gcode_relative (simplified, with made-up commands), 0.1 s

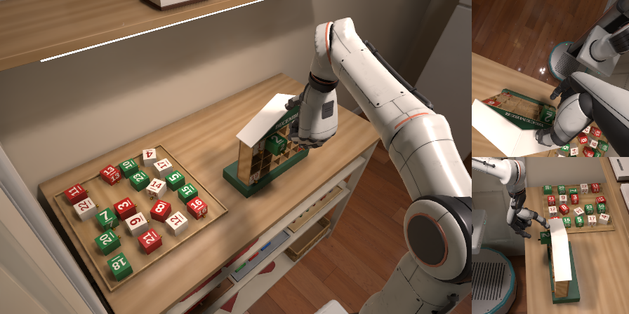R 535 -222 297, 68 -9 -73, -73 5 -68, 61, tips 21 10 176, 21 122 178, 9 62 106, -14 57 93, -31 55 84. Base. Camera 89 345 852, 55 -44 -71, -58 -81 6

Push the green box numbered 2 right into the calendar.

G91 G1 X6.7 Y-1.0 Z-1.3 A1.1 B-0.2 C-1.6 S61.2
